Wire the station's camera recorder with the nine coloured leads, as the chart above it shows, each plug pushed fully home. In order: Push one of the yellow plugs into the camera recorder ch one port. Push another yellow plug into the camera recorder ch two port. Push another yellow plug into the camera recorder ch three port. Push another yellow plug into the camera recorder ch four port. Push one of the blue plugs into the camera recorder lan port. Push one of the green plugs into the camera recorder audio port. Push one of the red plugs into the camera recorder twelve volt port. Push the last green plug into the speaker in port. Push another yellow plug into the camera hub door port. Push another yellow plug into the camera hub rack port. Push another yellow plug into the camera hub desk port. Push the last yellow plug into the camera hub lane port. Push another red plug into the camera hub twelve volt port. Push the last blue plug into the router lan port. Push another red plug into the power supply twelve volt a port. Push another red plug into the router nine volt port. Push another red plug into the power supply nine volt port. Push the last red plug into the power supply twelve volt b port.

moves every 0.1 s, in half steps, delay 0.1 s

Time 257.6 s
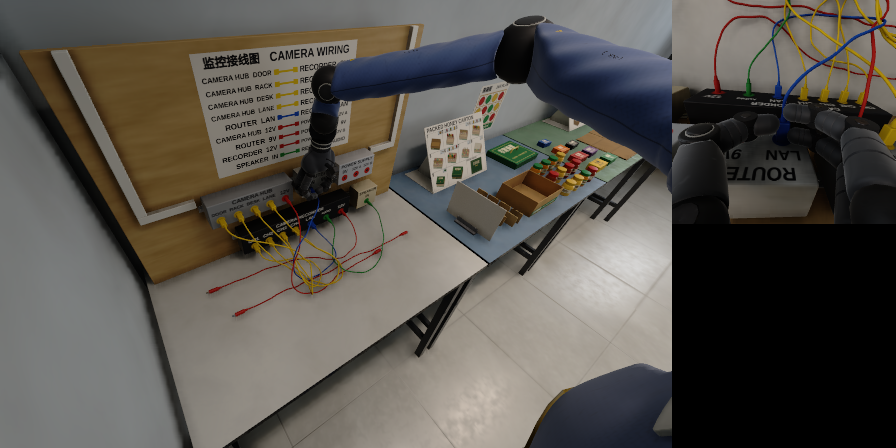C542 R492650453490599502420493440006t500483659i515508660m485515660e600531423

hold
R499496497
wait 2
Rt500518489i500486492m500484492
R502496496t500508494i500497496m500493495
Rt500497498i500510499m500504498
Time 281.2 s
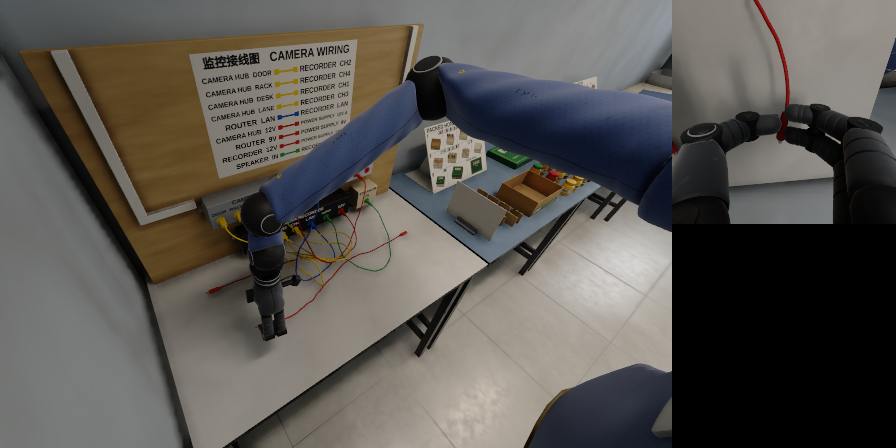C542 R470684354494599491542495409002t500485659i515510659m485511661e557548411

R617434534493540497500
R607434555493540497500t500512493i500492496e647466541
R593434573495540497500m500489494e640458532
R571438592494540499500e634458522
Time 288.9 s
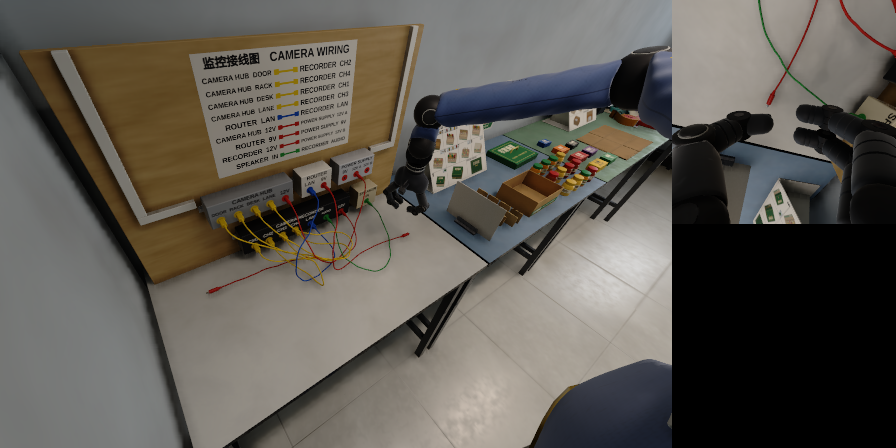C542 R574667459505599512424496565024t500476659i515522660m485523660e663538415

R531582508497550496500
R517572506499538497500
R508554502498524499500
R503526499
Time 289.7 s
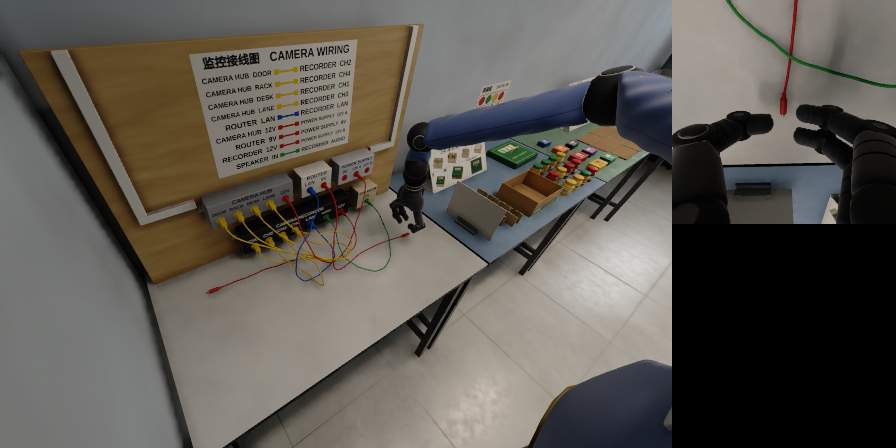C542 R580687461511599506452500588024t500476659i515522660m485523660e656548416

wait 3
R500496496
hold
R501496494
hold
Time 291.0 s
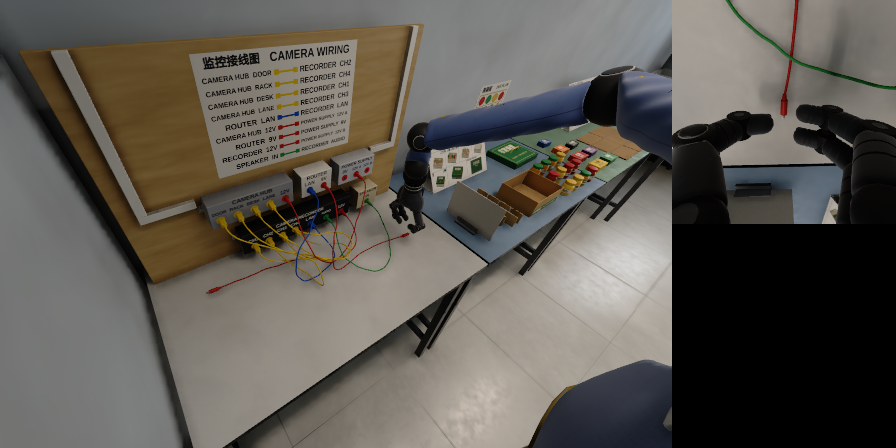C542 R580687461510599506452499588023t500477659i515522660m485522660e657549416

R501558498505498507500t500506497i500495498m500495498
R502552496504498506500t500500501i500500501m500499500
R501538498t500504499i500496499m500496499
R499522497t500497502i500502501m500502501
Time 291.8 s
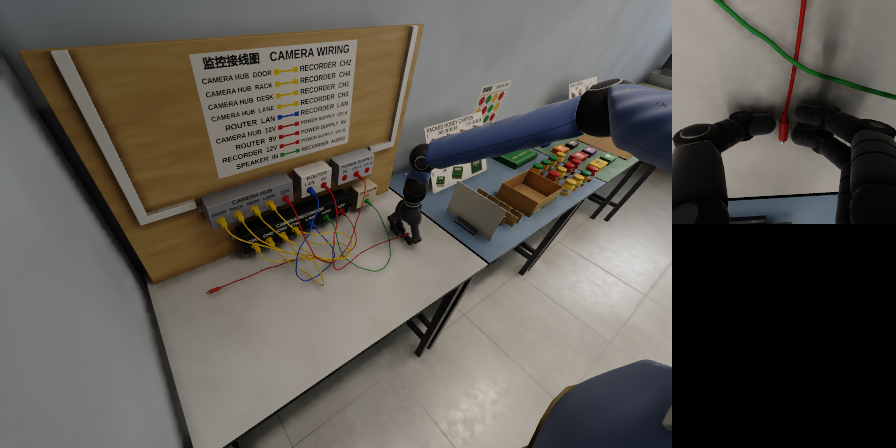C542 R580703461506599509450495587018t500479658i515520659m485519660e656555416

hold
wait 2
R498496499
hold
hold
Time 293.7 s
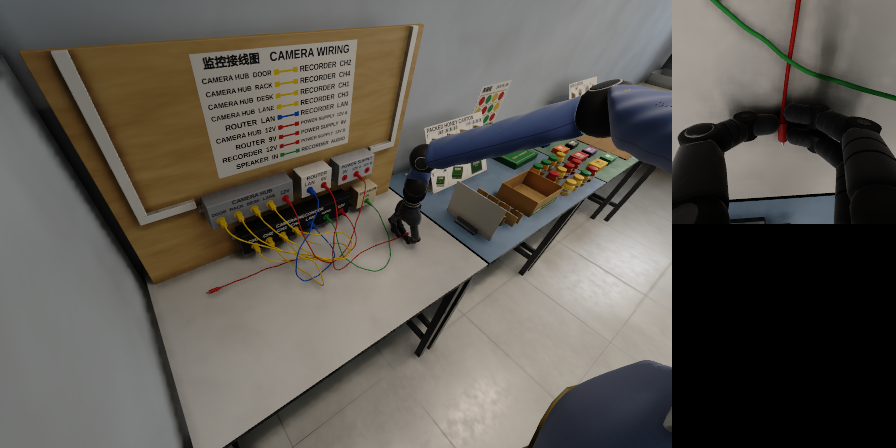C542 R579703462505599509450495587006t500483658i515509660m485514660e656555416

Rt500503499i500498499m500498499
Rt500504499m500497499
hold
hold
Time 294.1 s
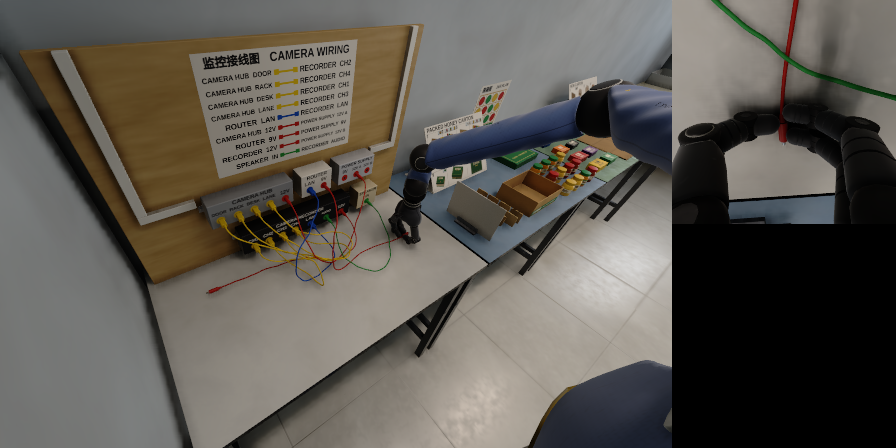C542 R580703462505599509450495587004t500484658i515508659m485514660e656555416

R501492498t500504498i500498499
R501480498
R501452498
R499434497t500503499i500497499e516472499
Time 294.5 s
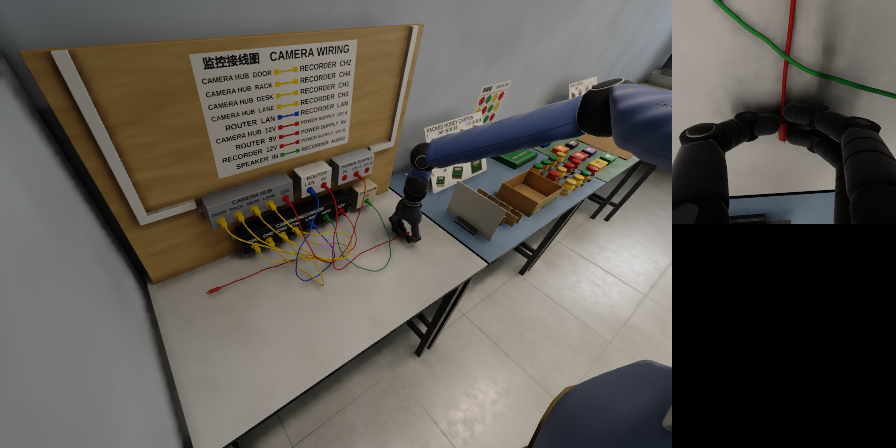C542 R580701462505599509450495587004t500485658i515508660m485513660e657554415

R500450496
hold
Rm500497499
R498498499i500496498
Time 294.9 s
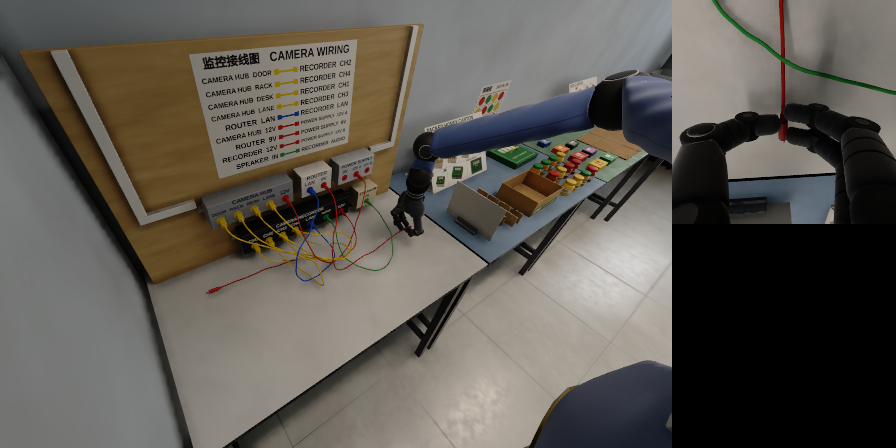C542 R580693461505599509450494587003t500485658i515509660m485513660e660550415

Rt500504498m500496498
Ri500495498
R502504496t500505498m500495498
R501518498i500495497
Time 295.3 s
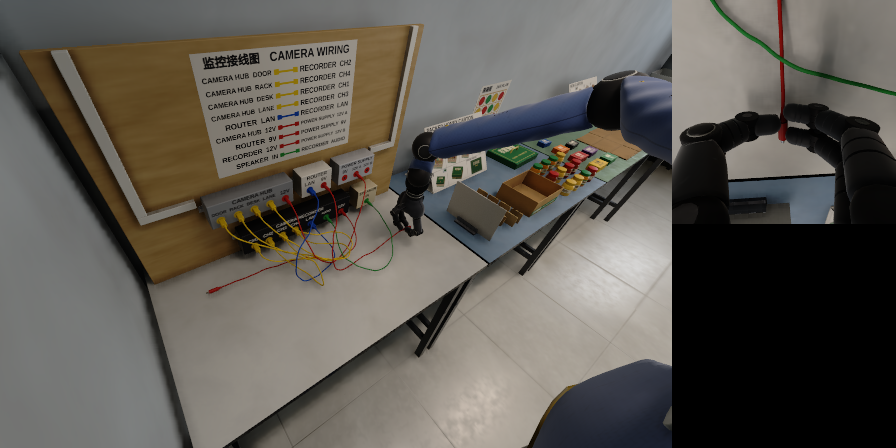C542 R580693462505599509450495587003t500485658i515508660m485513660e659550415

R499530497t500506497i500494497m500495497
R499532497t500507497m500494497
R499526497t500507496i500493496
R502516496t500508496m500493497
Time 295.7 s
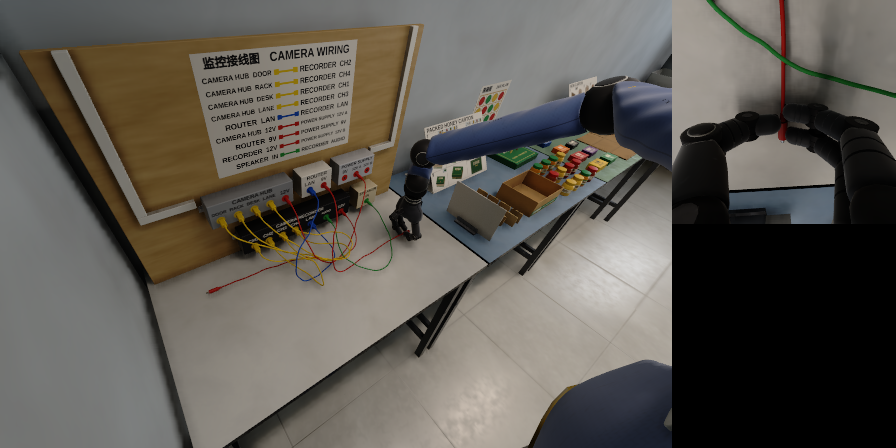C542 R580700462505599509450495587003t500485659i515508661m485513660e657553415

R500508496
hold
R499496497t500509495i500492496m500492496
hold
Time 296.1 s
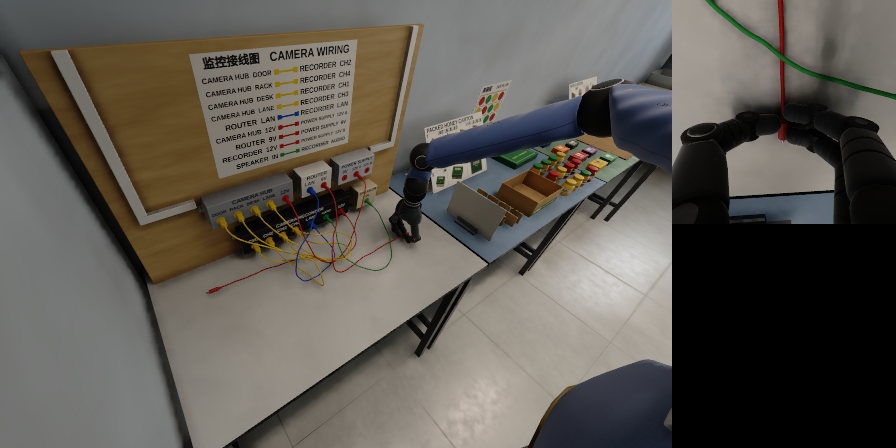C542 R580702462505599509450495587002t500485659i515508661m485513661e656555415

Rt500510494i500491495m500491495
R499498497t500509495i500493496m500492496
Rt500503497i500501497m500499497
Rt500495500i500510499m500505499
Rt500492501i500512500m500508500
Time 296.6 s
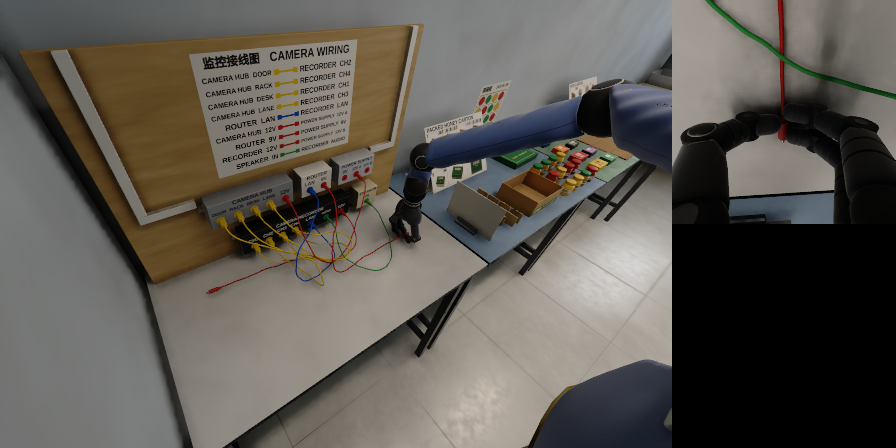C542 R580702462505599509450495587002t500485659i515507661m485513661e656555415

Rt500492501i500511501m500508501
Rt500496500m500504500
Ri500502500
hold
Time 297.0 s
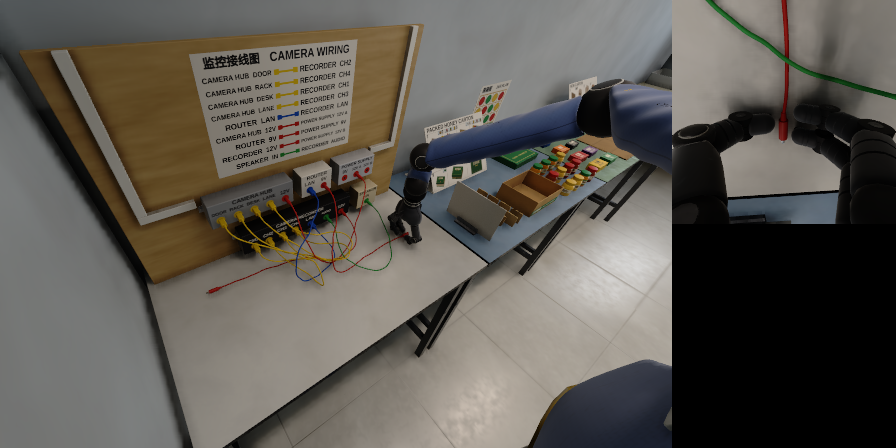C542 R580702462505599509450495587020t500478659i515520660m485520660e656555415

hold
hold
R501500498499496502500
R502502496498492504500
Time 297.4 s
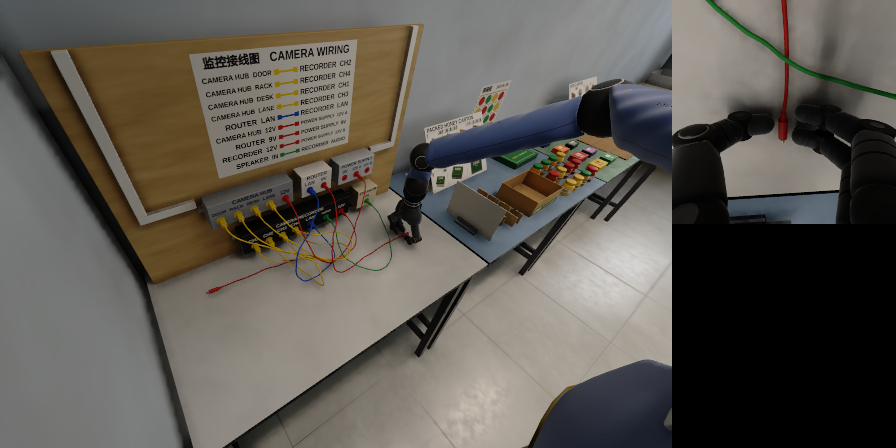C542 R580702462505599509450495587021t500477658i515521660m485520660e656555415

R504502497498494504500
hold
hold
hold
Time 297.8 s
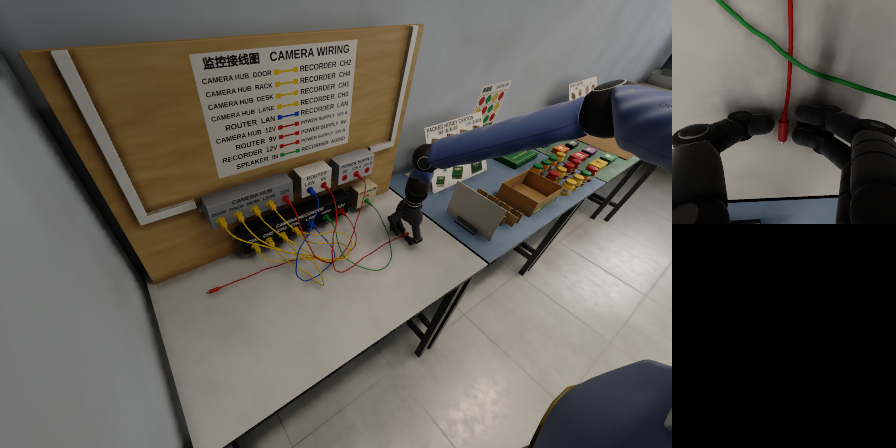C542 R580703462503600508447495585020t500478658i515521660m485520660e658555415

hold
Rt500501501
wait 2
R499502497t500505500i500495500m500495500
R499504497
Ri500495500
Rt500503500i500495500m500495500
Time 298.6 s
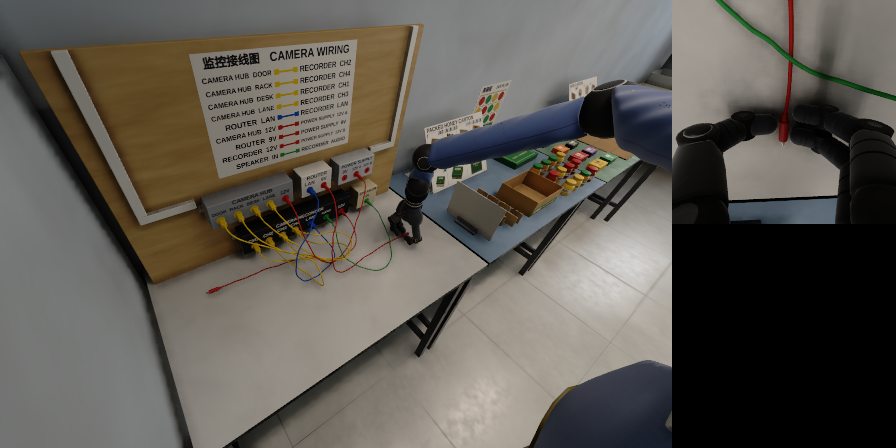C542 R580703461503600508447495585013t500482658i515517660m485517660e658555415

Ri500495500
Rt500503500i500496500m500495500
Rt500498501i500496501m500501500
Ri500496501m500501500
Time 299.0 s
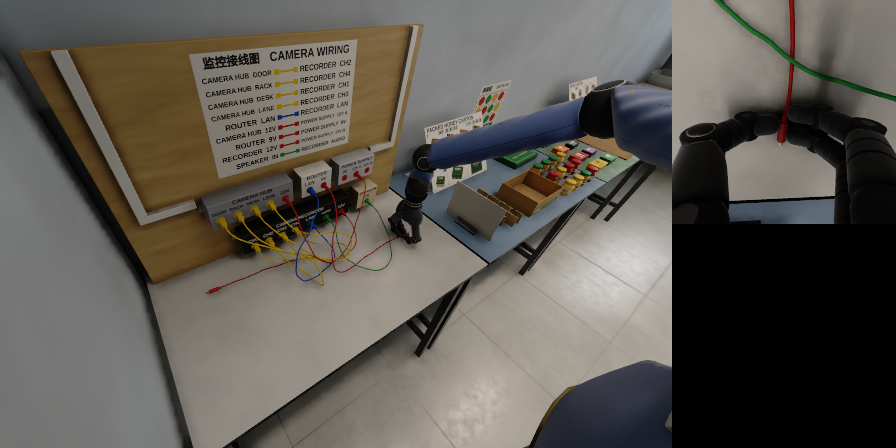C542 R580703461503600508447495585006t500484658i515513659m485513660e658555415

Ri500495501
Ri500495501
hold
Rt500503499i500498499m500497499
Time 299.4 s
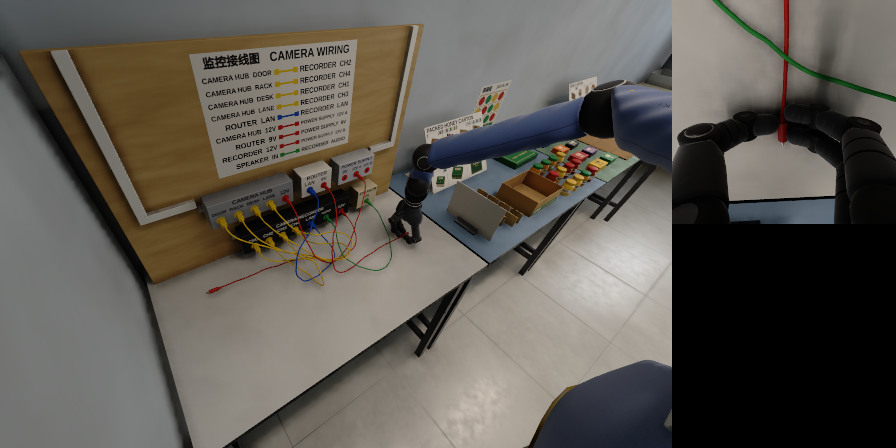C542 R580703462503600508447495585006t500483658i515509660m485514660e658555415

Rt500504499
Rt500505498i500498498m500496498
Rt500503499i500499499m500497499
R502500496
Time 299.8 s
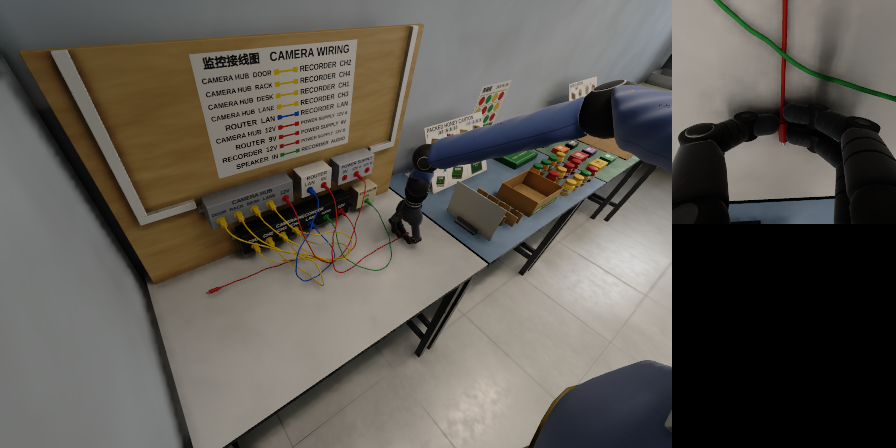C542 R580703462503600508447495585004t500484658i515508659m485514660e658555415

R502492496
R502480496e499490502
R501454498
R499434497i500497499
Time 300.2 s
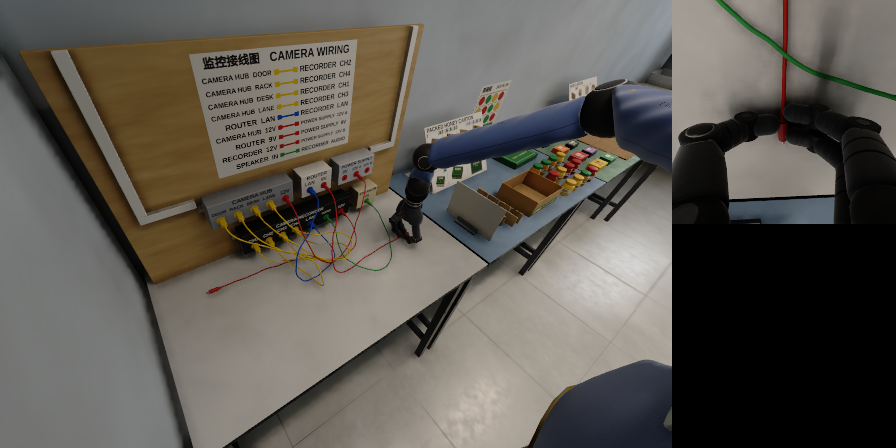C542 R580702461503600508447495585004t500484658i515509659m485513660e658554415

R502450496t500503499
hold
Rt500504499i500496499m500497499
Rt500504498i500496498m500496498
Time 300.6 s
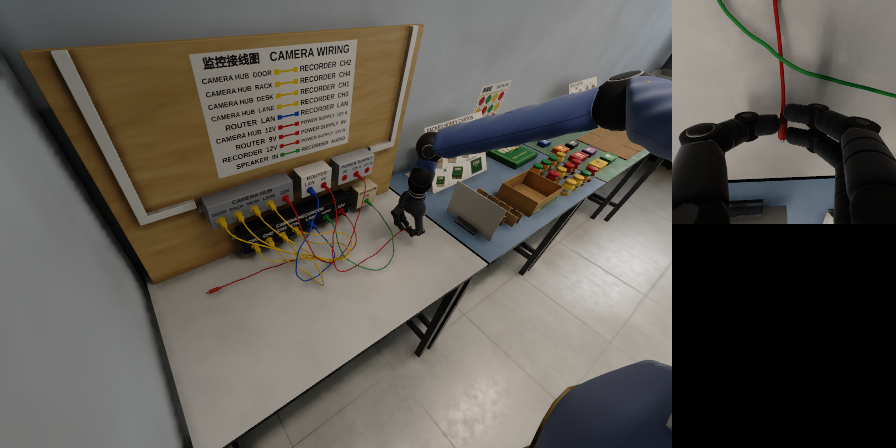C542 R580693461503600508447494585003t500485658i515508660m485513660e661550414

Rt500505498i500495498
Rt500506497m500495497
R500482496500494500500i500494497
R503462495499484497500t500507497m500494498
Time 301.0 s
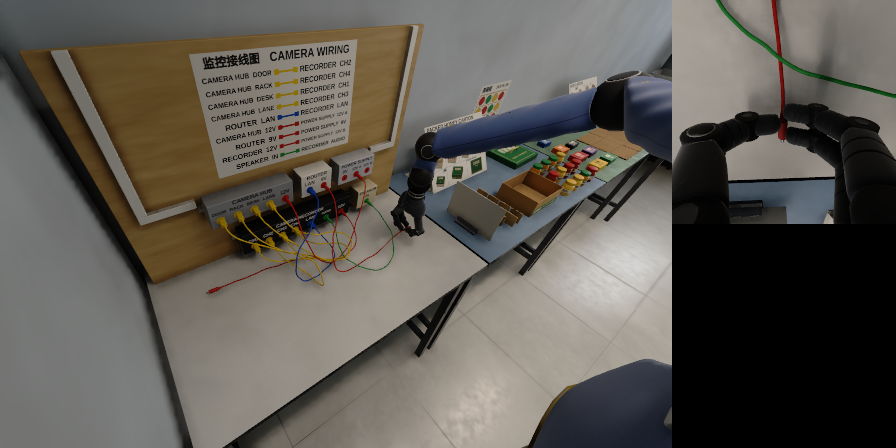C542 R580693462503600508447495585003t500485658i515508660m485513660e661550415

R503438495496470494500t500507496m500494497
R499420493495458491500t500508496i500493496m500493497e500464504
R493410492496450489500t500509495e495460506
R486406493496446489500e490462506
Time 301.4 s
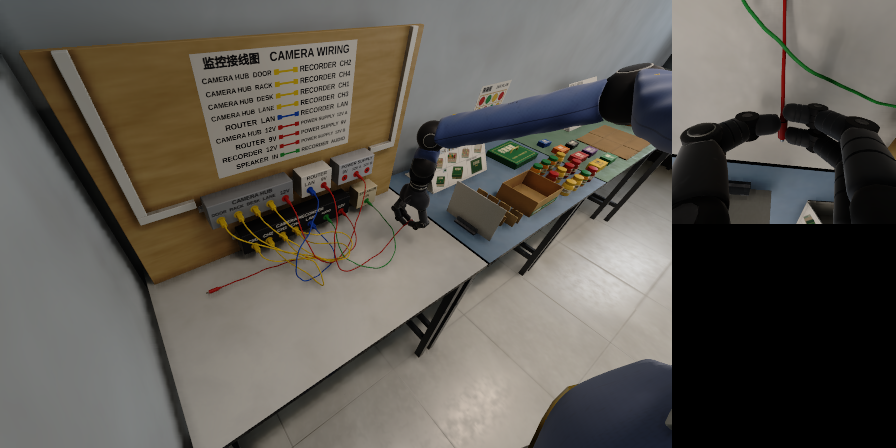C542 R581685461504600507434497575003t500485659i515508660m485512660e663545415

R475408492497446488500t500510495i500492496m500492496e477464511
R463414493498446486500
R451420496500446487500t500511494i500491495m500491495
R439426497500448487500
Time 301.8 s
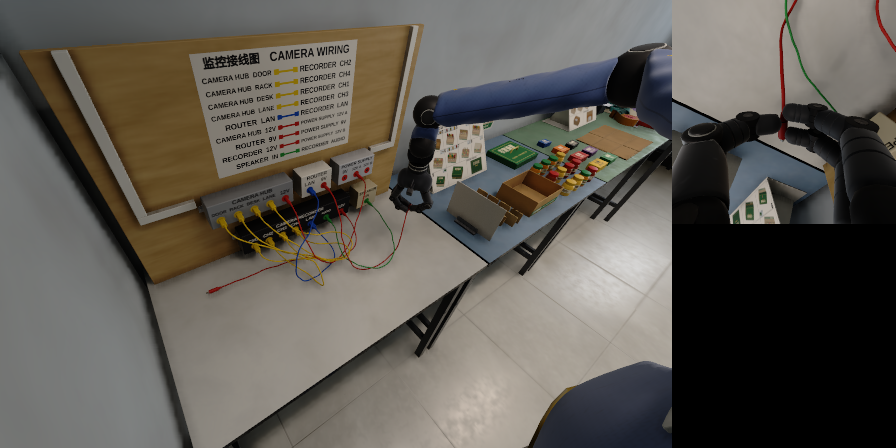C542 R576664460509599509409505541002t500485659i515508660m485512660e660537416

R429436499502446487500t500512493i500490495m500490495
R423446503502446487500e423472521
R418456505503448488500t500513492i500489494m500489494
R412466507505448489500e398430518
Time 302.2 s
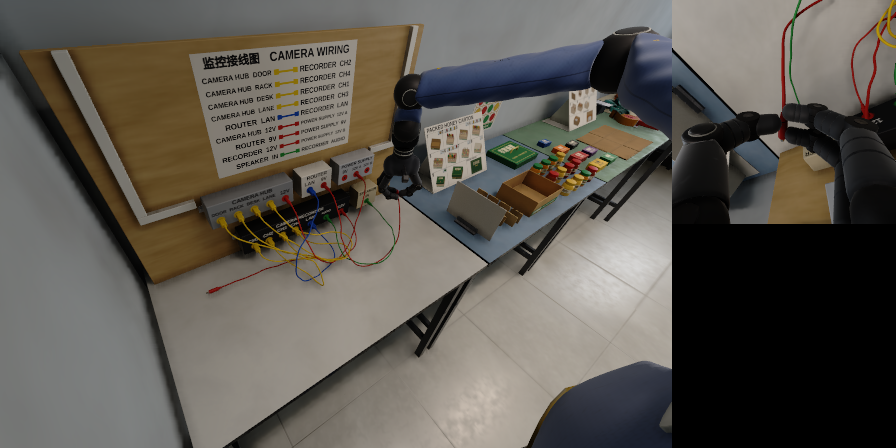C542 R562651460513598513401512503002t500485659i515507661m485512661e648531420

R412478507507446490500e400436514
R407478513509444491500t500514491i500488493m500487493e409454510
R407490513508448493500e419488508
R412504518507456495500t500515490e424506506
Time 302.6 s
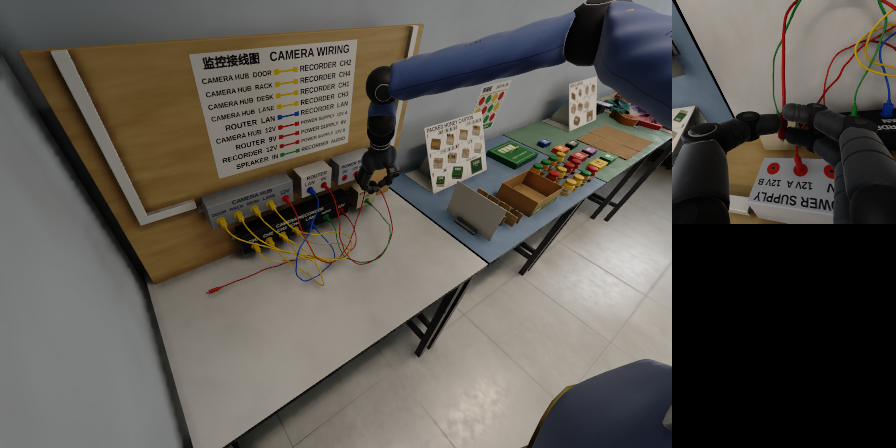C542 R544646463513597523408520466002t500485659i515507660m485512661e629520423

R422508520506470496500t500516490i500487493m500487493e432506503
R441514521504486500500
R464512516t500517489i500486492m500486493
R484504506t500518488i500486491m500485492
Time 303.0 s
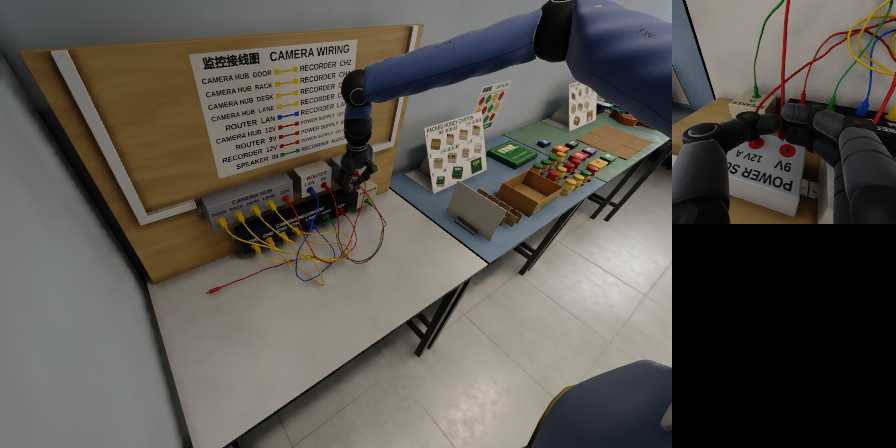C542 R527648468510595528419525447001t500485660i515506661m485512660e614520423

Ri500486491
Rt500516489i500488492m500487493
hold
hold
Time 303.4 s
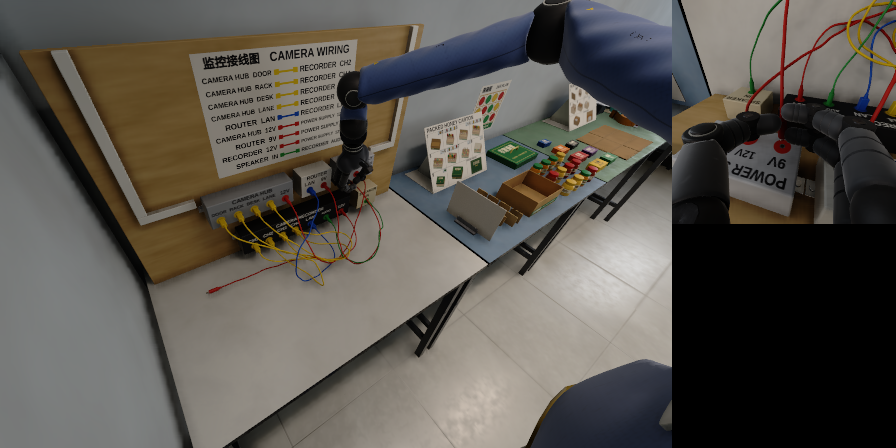C542 R525649469510595529419524447001t500485660i515506661m485512661e612521423

R499498497
hold
R498498499502498501500
R497498501504498502500
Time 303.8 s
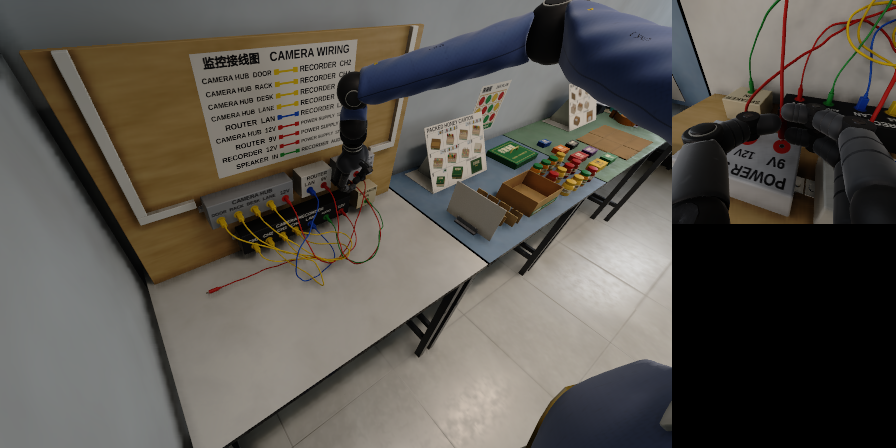C542 R525649469509595529419524447001t500485660i515506661m485512661e612521423

R498498504504498502500
R496496503504500502500
R496496505504500502500
R493498505
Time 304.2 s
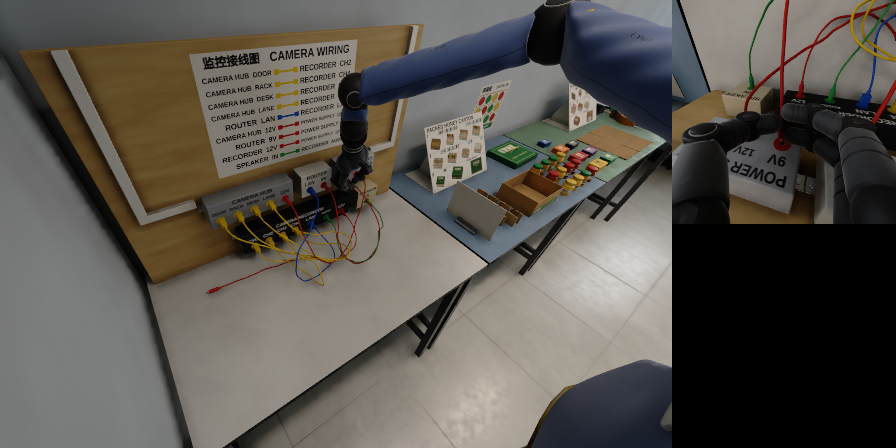C542 R524650471508595531419524447001t500485660i515506661m485512661e613521423

R493498505
R493496505
R492496507t500517489i500487492m500486493
R491496509t500519487i500486490m500484491
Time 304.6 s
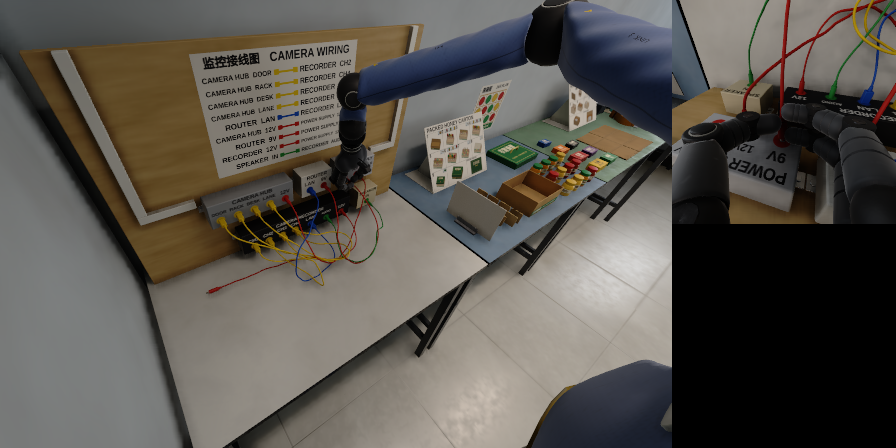C542 R523650472508594532419525446001t500485660i515506661m485512661e612522424

R491496509t500521485i500484489m500483490
R490496511i500483489m500482490
R489496513
R490496511
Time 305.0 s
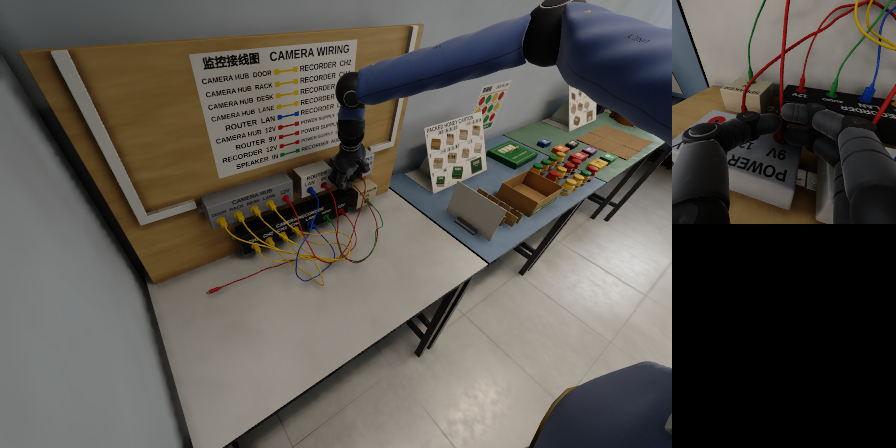C542 R522650474508595532419525446001t500485660i515506661m485512661e611522423

R490496511
R489496515
R488496516
R498498499500500500500
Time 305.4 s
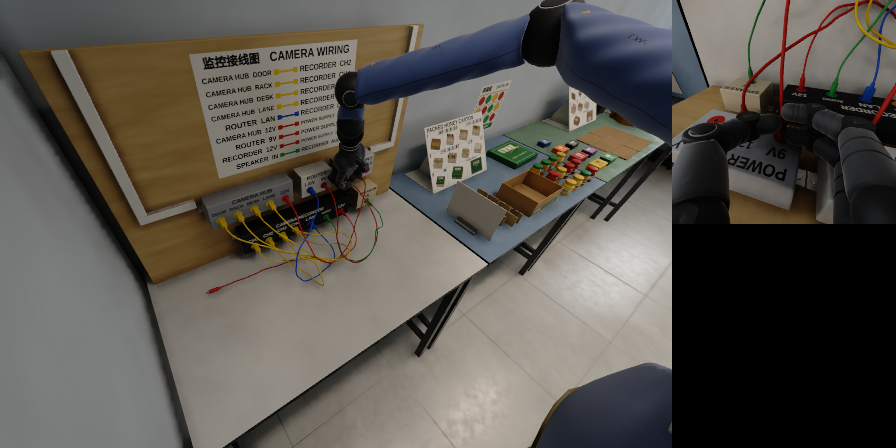C542 R522650474508595532419525446001t500485660i515506661m485512661e610523423

hold
hold
R498496499
hold
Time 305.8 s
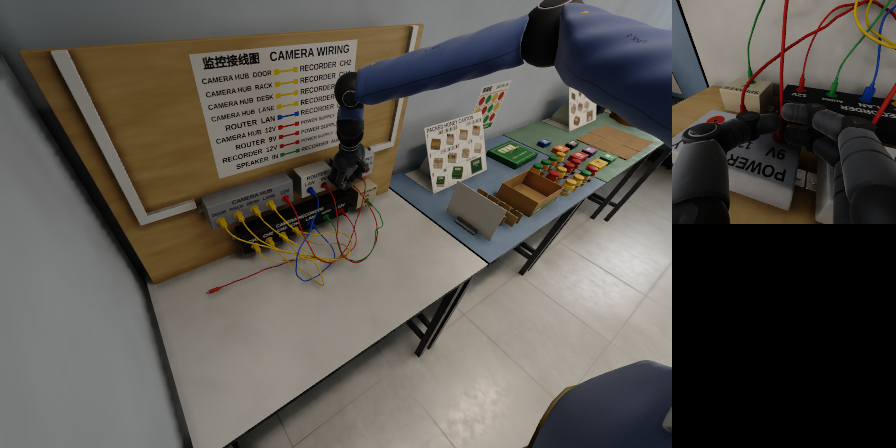C542 R522650474508595532419525447001t500485660i515506661m485511661e610522424

hold
R498496499
R499496497
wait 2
R502496496t500519486i500486490m500484490
Rt500508493i500498495m500495495
Rt500496497i500512498m500507498
Rt500491499i500514499m500511499
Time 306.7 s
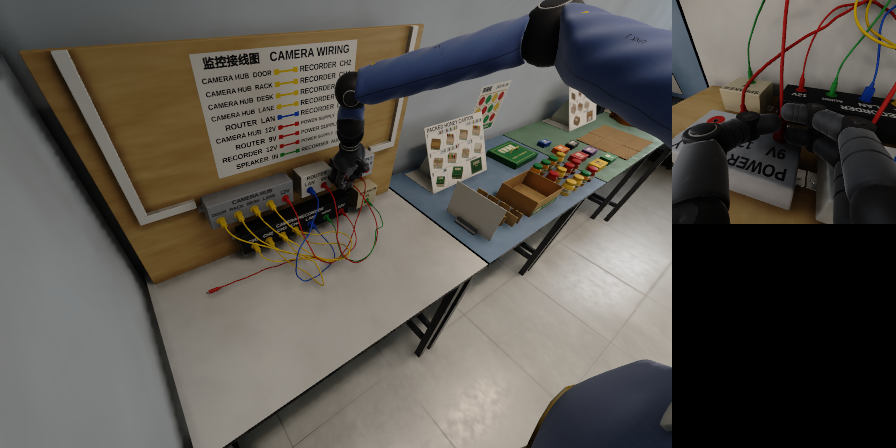C542 R522650474508595531419525446001t500485660i515506661m485512661e611522424

Rt500489501i500516501m500512501
Rt500493501i500509501m500507501
Rt500498500i500504501m500502501
R500494496
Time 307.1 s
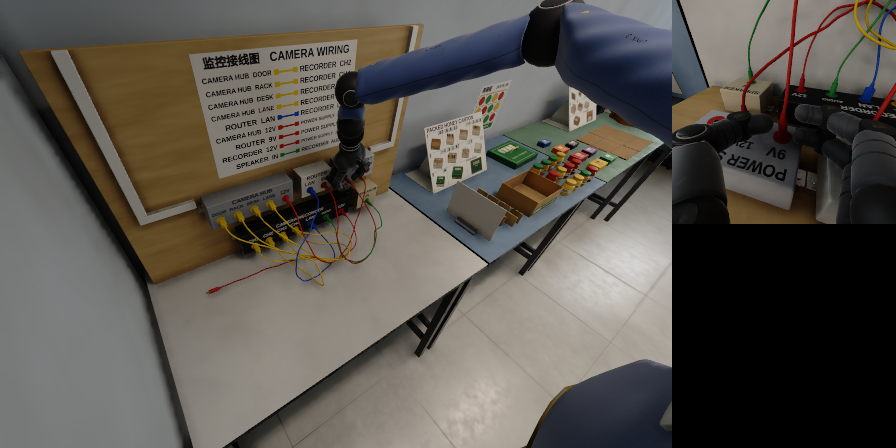C542 R522650473508595531419525446025t500476659i515523660m485523660e611522424

R497480492i500499500
R493462483i500499500
R476450462499494502500
R457448437499488502500e486476498
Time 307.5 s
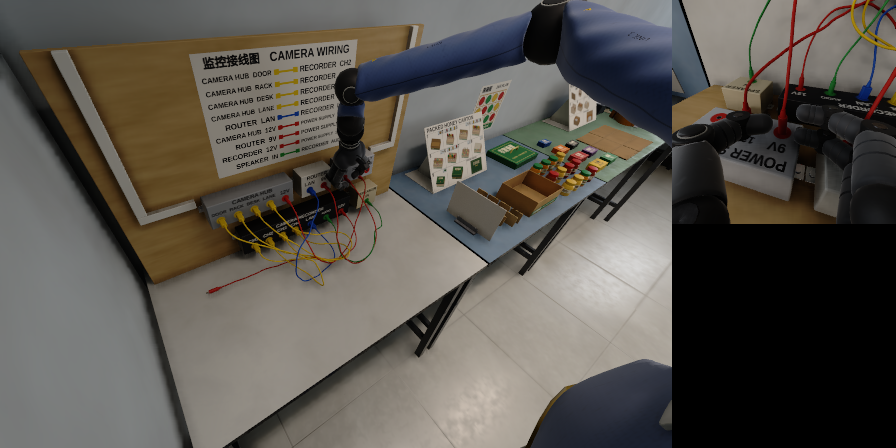C542 R522647473508595532419524446025t500476659i515523660m485523660e611521423

R437456414497478501500e475478497
R426466400495470502500e466482497
R420476398495466502500
R419482395495466502500
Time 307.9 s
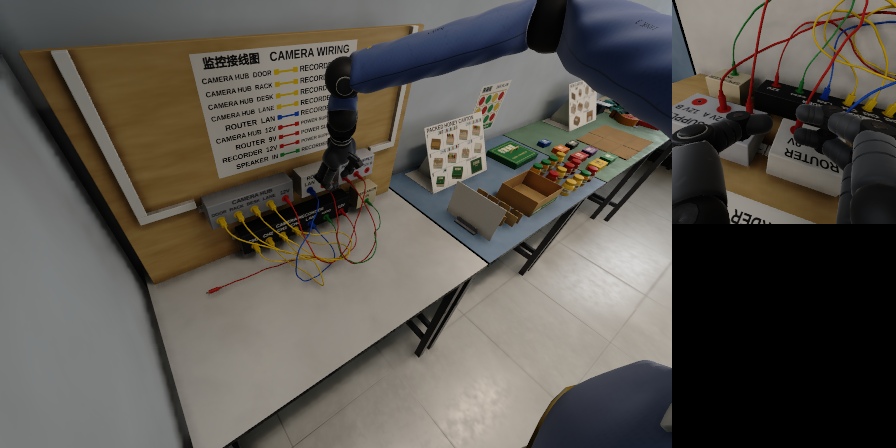C542 R512639459503595531426523437024t500476659i515522660m485523660e608515423

R419490395493466501500
R419492397493466501500e445496494
R417496396493468501500e437498492
R416498393493466501500e434504490
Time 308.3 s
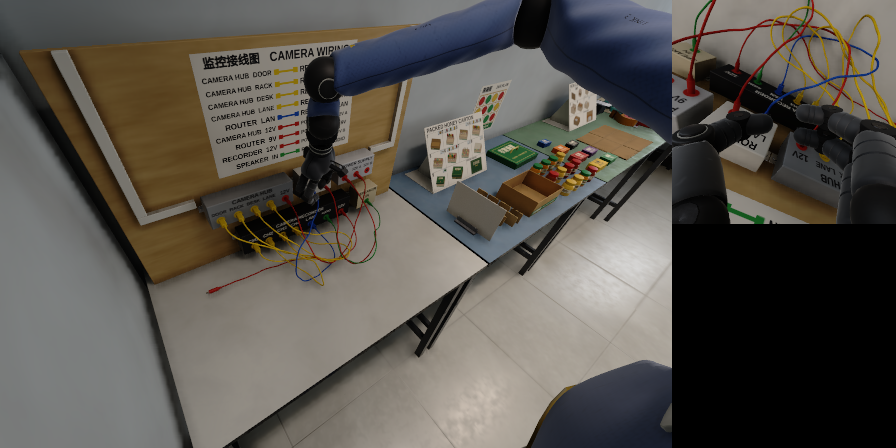C542 R493636435494596527446519418024t500476659i515522660m485523660e597514422

R417502396493466501500e436508490
R415506400493466501500e431512487
R412510400493466501500e425518484
R414516401493466501500e423516481
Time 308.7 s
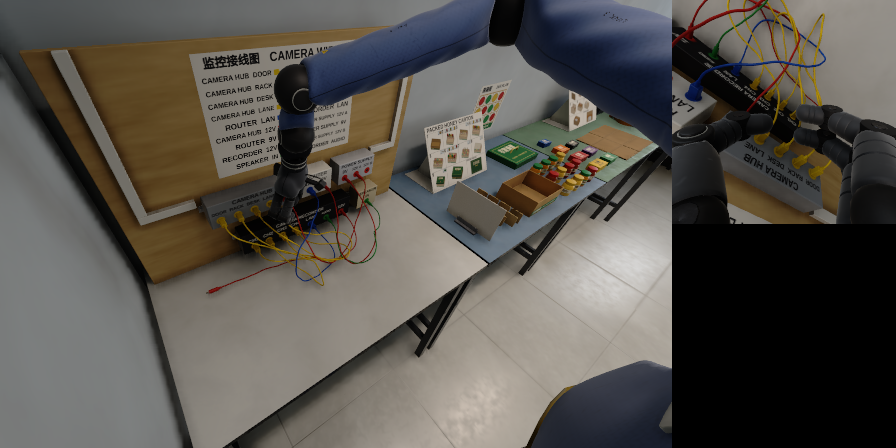C542 R475637414488597520468515407024t500476659i515522660m485523660e582514419

R413524403494466499500
R413528408494468499500
R412538411494468499500
R412546416494466499500e413536465
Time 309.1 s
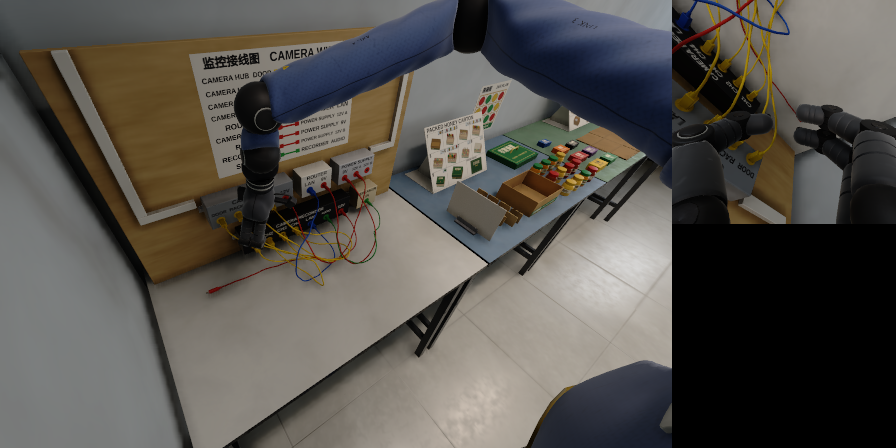C542 R456642394485598512492511401024t500476659i515522660m485523660e564517414

R413558423494466499500e407540458
R414568434496466500500
R420586455496466498500
R427600476496466498500
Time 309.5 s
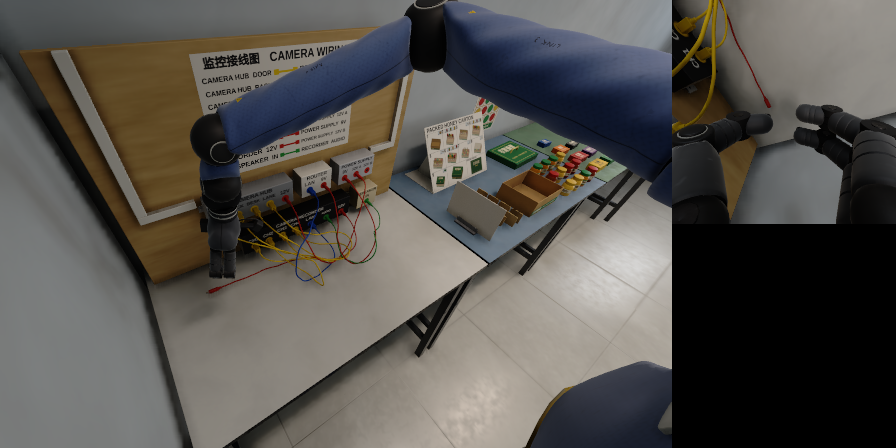C542 R437654378485599504516506402024t500476659i515522660m485523660e544525405

R439608506496468498500
R455610534496468498500e447570457
R469598560496470498500
R476580573498476499500
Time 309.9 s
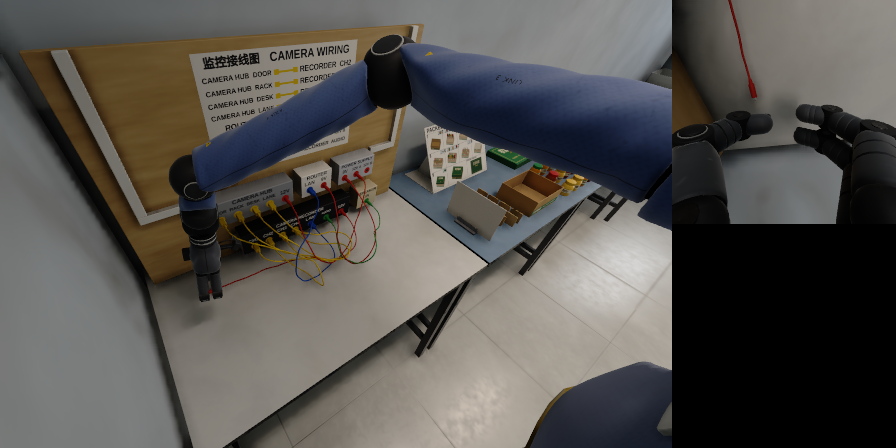C542 R424677378488599497540502408024t500476659i515522660m485523660e529540395

R484554570500484500500
R489532555
R495510533
R499502511
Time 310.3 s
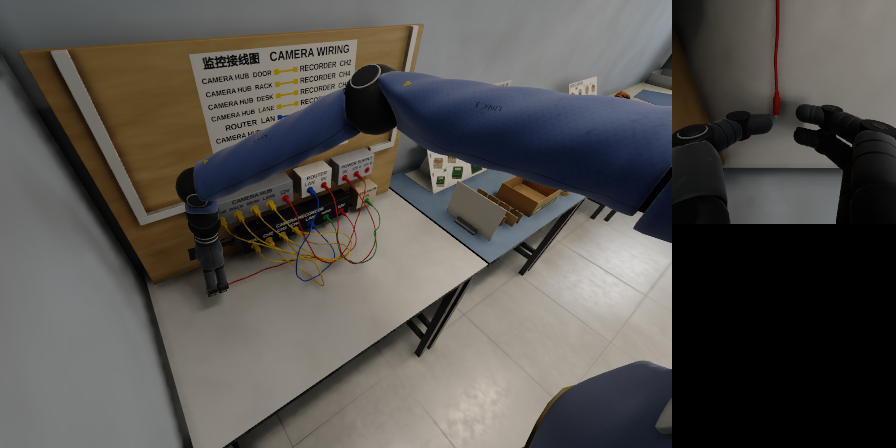C542 R419690391490599493552499414024t500476659i515522660m485523660e523549389

R502496501502500501500
hold
R501502498
R501518498499500497500t500503499i500497499m500497499
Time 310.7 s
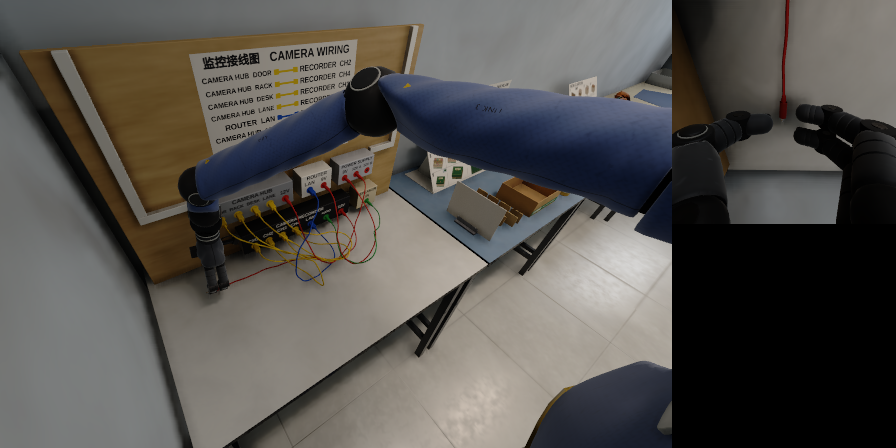C542 R419690393489599494552500414024t500476659i515522660m485523660e523549389

R503534499498498495500t500502500i500498500m500498500
R500544500497498492500t500504498i500496498m500496498
R500542500499498493500t500499500i500500501m500499500
R500534496500500496500t500500501i500501500
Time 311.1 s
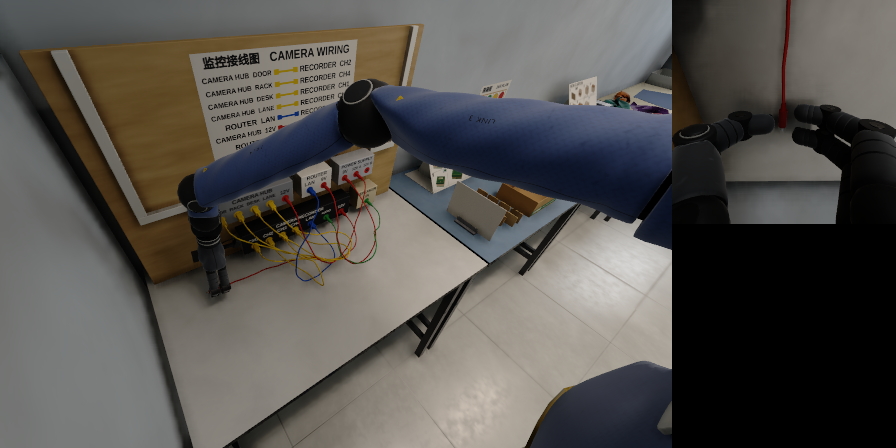C542 R419697393493599492552497415020t500478658i515520660m485520660e519555384

R501520498t500499501i500501501
R504510497
hold
hold
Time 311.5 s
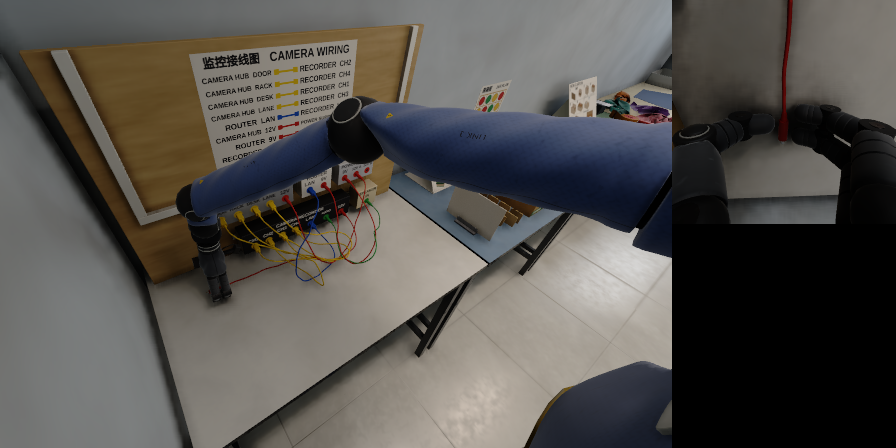C542 R420702393495600491552495415020t500478659i515521660m485520660e517559380

R499496497500500500500
hold
hold
R501500498t500504500i500496500m500496500
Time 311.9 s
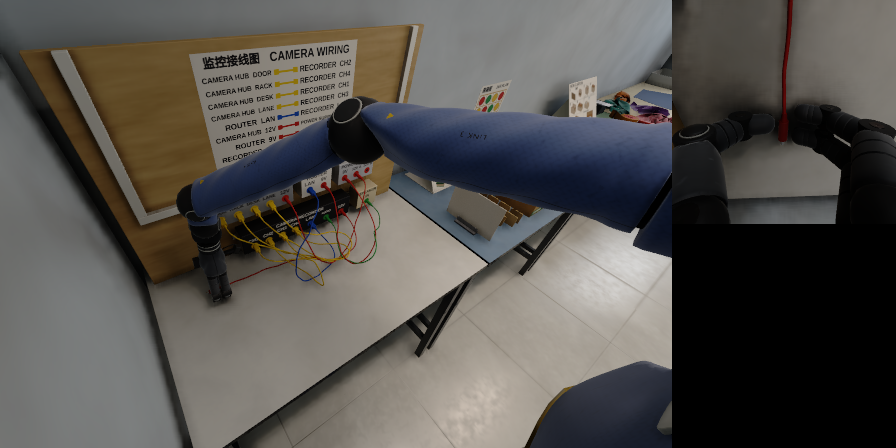C542 R419702393495599491552495415020t500478659i515520660m485520660e517559380

R501504498t500505500i500495500m500495500
Rt500505500i500495500m500495500
Rt500504500i500495500m500495500
Rm500495500
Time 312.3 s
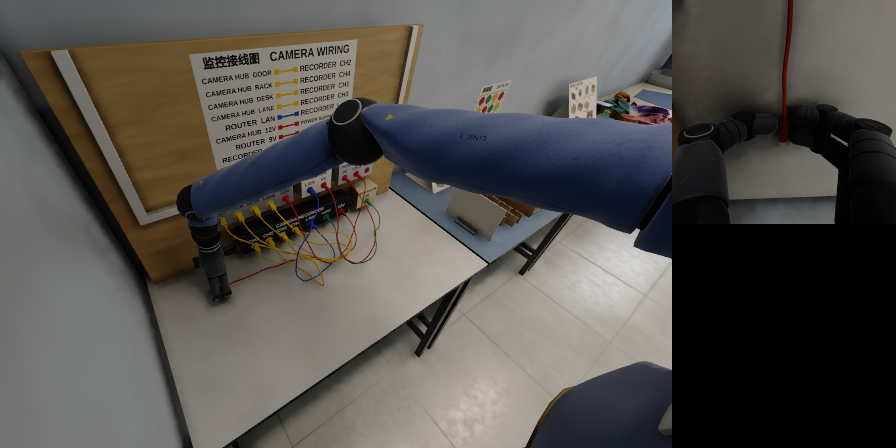C542 R419703393495599491552495415011t500482658i515516659m485516660e517560380

Rt500503501i500496501m500495500
Rt500498501i500496501m500501500
Ri500496501m500501500
Ri500499500
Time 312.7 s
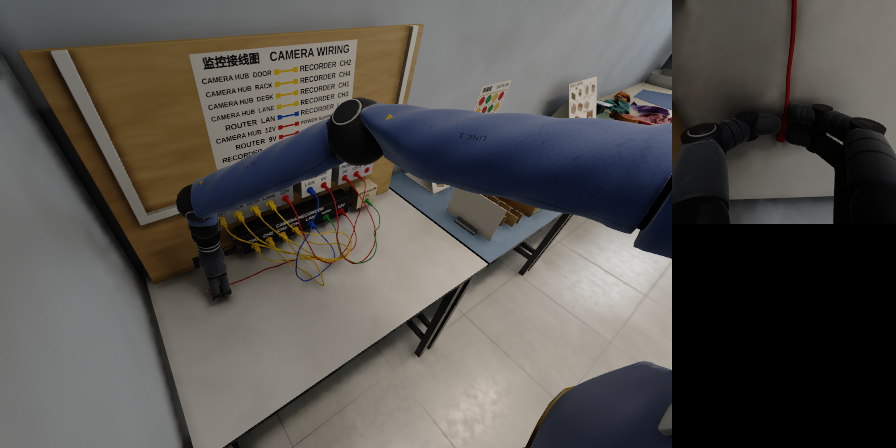C542 R419703393495600491552495415005t500485659i515512660m485512661e517560380

Rt500507497i500496498m500493497
Rt500514492i500491494m500487493
Rt500519488i500487492m500484491
Ri500487493m500485491
